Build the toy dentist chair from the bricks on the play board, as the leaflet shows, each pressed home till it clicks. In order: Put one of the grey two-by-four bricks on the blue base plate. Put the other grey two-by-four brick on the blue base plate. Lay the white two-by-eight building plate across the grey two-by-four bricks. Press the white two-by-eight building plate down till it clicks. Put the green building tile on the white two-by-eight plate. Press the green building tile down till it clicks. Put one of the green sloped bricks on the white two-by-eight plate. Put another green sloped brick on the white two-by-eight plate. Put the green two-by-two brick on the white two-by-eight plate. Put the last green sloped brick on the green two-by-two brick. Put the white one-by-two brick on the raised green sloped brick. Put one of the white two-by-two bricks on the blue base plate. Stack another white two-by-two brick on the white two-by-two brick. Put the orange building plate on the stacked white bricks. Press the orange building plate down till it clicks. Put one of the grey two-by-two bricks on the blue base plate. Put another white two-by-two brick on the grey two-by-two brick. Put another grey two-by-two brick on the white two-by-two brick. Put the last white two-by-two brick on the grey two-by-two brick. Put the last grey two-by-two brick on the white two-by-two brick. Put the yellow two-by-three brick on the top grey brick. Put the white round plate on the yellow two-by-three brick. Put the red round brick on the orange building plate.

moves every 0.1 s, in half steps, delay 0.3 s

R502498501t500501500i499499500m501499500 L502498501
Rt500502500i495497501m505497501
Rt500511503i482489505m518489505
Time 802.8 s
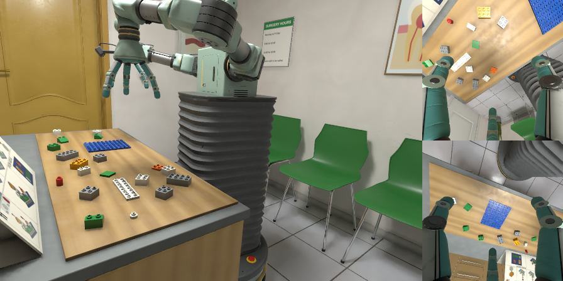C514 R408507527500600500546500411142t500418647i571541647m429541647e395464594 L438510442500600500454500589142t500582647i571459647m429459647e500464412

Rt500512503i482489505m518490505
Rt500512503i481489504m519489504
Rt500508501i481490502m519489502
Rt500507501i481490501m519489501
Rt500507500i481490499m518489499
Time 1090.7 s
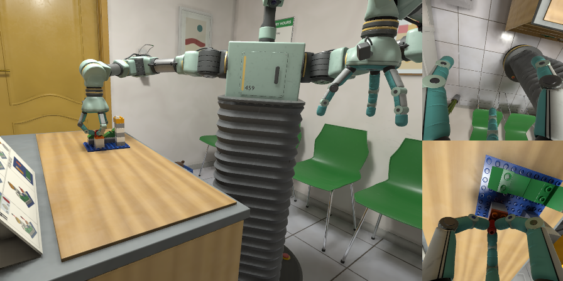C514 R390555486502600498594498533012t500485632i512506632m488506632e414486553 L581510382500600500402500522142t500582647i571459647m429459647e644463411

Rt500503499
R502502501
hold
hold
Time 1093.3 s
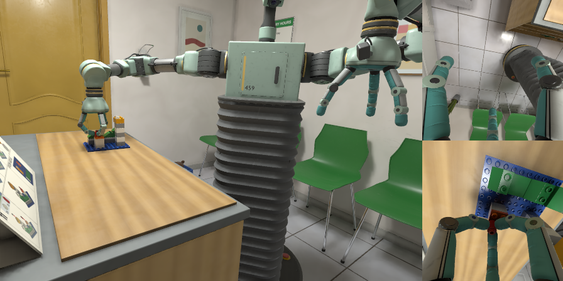C514 R390556486502600498594499533012t500485632i512506632m488507632e413486553 L581510382500600500402500522142t500582647i571459647m429459647e644463411

R502506501t500508495i489494493m511493493
R503508503i489494493
R502508504
R500508503
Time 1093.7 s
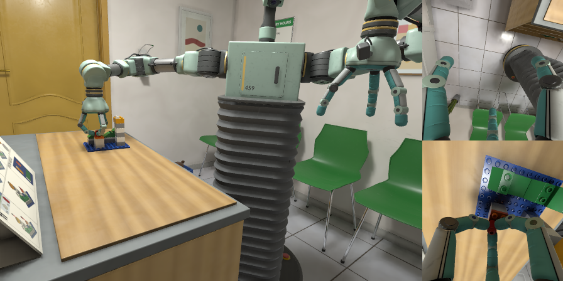C514 R390556486502600498594498533011t500486631i511506632m488506631e413486553 L580510382500600500402500522142t500582647i571459647m429459647e644463411

R500510503
hold
hold
R500504503
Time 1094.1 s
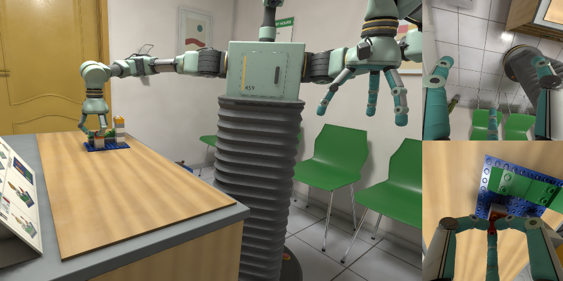C514 R390557486502600498594499533010t500486631i511506632m488506631e414486553 L581510382500600500402500522142t500582647i571459647m429459647e644463411

R502500501e500510497
R502498501e500510497
Re500506500
hold
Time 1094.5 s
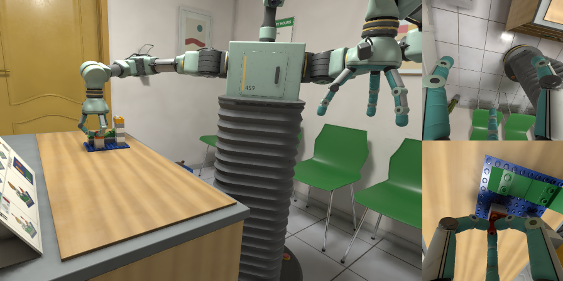C514 R390557486502600498594499533010t500486631i511506631m488506631e413486553 L581510382500600500402500522142t500582647i571459647m429459647e644463411

hold
hold
Rt500506497i492495495m508495495
Rt500502499i497498498m503498498
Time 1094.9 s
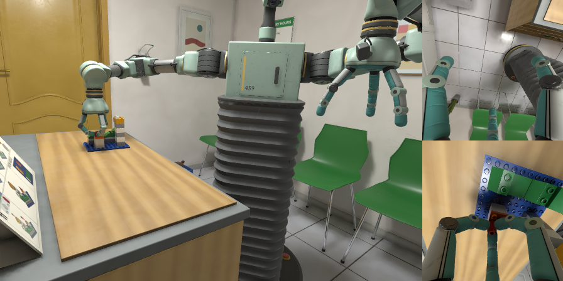C514 R390556486502600498594499533010t500486631i511506632m488506631e414487553 L580510382500600500402500522142t500582647i571459647m429459647e644463411

Rt500499500i501500500m499500500
Rt500498500i502501500m498501500
Rt500497500i503502500m497502500
Rt500496500i504502500m497502500
Rt500494500i507505500m494504500
Rt500496501i508505501m496503501
Ri507505501m497502501
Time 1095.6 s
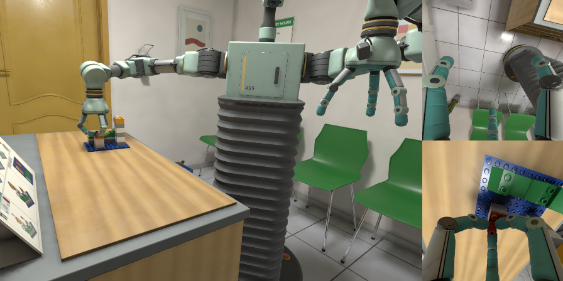C514 R390557486502600498594498533015t500484631i513507632m486507631e414487553 L580510382500600500402500522142t500582647i571459647m429459647e644463411

Ri505504502
Ri504503502
hold
Ri502501502
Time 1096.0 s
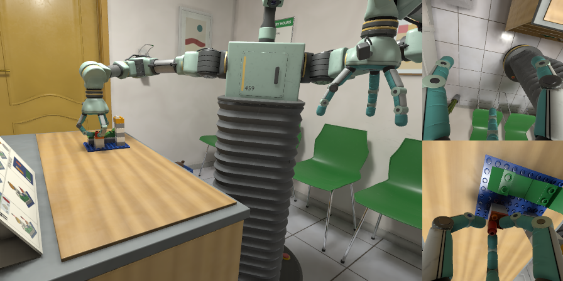C514 R390557486502600498594498533027t500478632i519511631m482510632e414487553 L580510382500600500402500522142t500582647i571459647m429459647e644463411

hold
Ri501501502
hold
R502496501i501500502
R502482501i500500502
R503466500
R504448501500500503500
R504440501503500505500i498499499
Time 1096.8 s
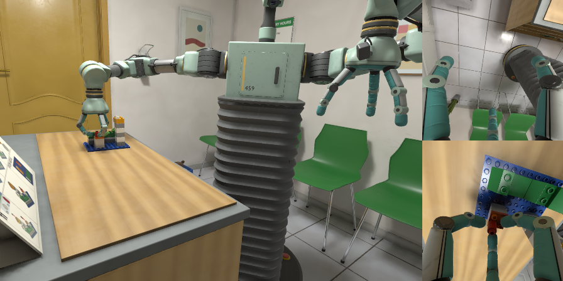C514 R390556486502600498594498533028t500478632i520512633m481511632e414487553 L580510382500600500402500522142t500582647i571459647m429459647e644463411

R504454501
R502474501
hold
R502496501
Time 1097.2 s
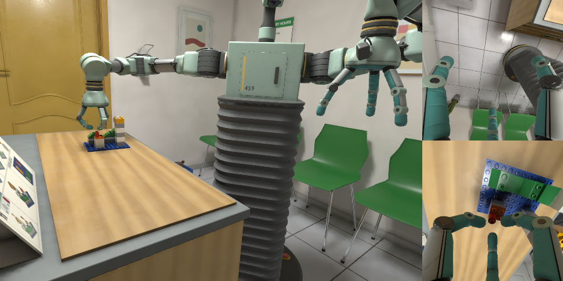C514 R390548486501600499594500533028t500478632i520512634m481511632e414485553 L580510382500600500402500522142t500582647i571459647m429459647e644463411

hold
R503490503t500496500i503502499m496503500
R503458503t500489502i511506503m489507504
R502418501t500486508i518510513m482511513
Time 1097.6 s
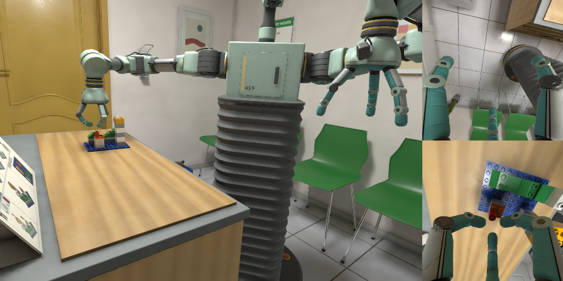C514 R390547486500600500594500533027t500478632i519511633m481511632e414485553 L580510382500600500402500522142t500582647i571459647m429459647e644463411

R504376501t500476514i522512514m478512514e493478487
R513358503t500475511i524514509m476514509e491476485
R547370512t500471506i523514503m476513503
R585398523t500471501i524514500m476514500
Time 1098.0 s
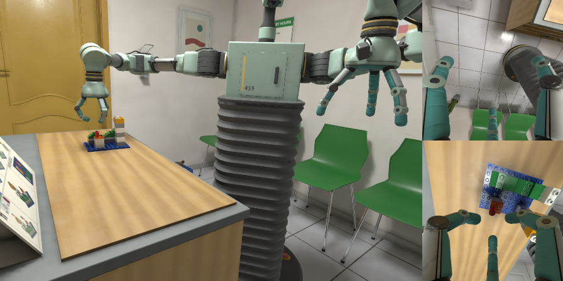C514 R390539486500600499594500533055t500467637i532518641m468519641e414483553 L580510382500600500402500522142t500582647i571459647m429459647e644463411

R617440533t500475500i522513500m478513500
R625472537
R610492533t500493500e514512524
R585498525501500498500t500495500e509516515
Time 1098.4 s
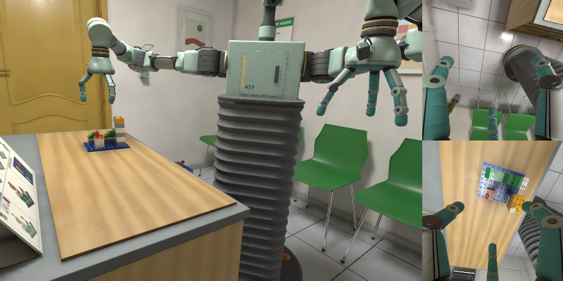C514 R399518488500600499594501533123t500431647i560535647m439535647e414480554 L580510382500600500402500522142t500582647i571459647m429459647e644463411

R550500515t500497500e502512504
R523498506t500499500e500504497
Re497502495
hold
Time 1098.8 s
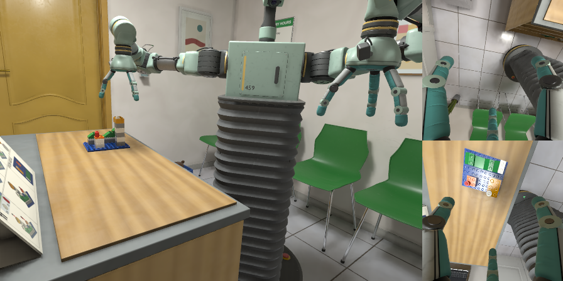C514 R416516493499600500594501533142t500418647i571541647m429541647e417481559 L581510383500600500402500522142t500582647i571459647m429459647e644463411

R503498503
hold
hold
hold
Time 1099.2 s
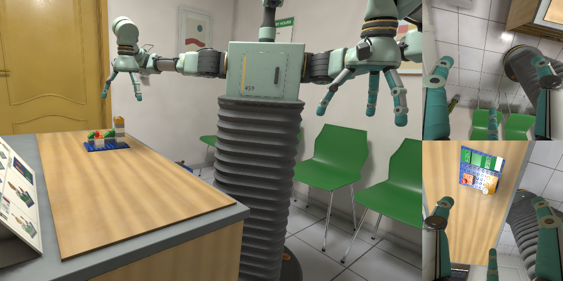C514 R418516494500600500594500533142t500418647i571541647m429541647e417482560 L580510382500600500402500522142t500582647i571459647m429459647e644463411

hold
hold
hold
hold
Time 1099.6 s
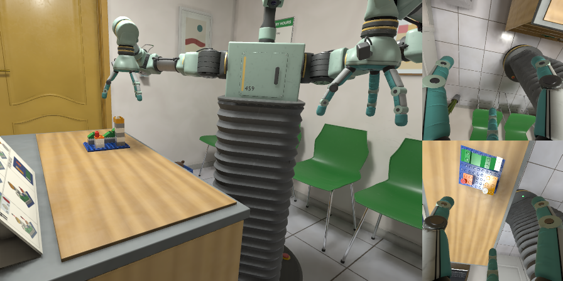C514 R418516494500600500594500533142t500418647i571541647m429541647e417482560 L580510382500600500402500522142t500582647i571459647m429459647e644463411

hold
hold
hold
hold
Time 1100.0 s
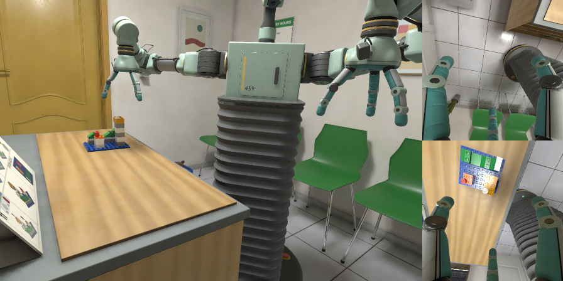C514 R418516494500600500594500533142t500418647i571541647m429541647e417482560 L580510382500600500402500522142t500582647i571459647m429459647e644463411

done
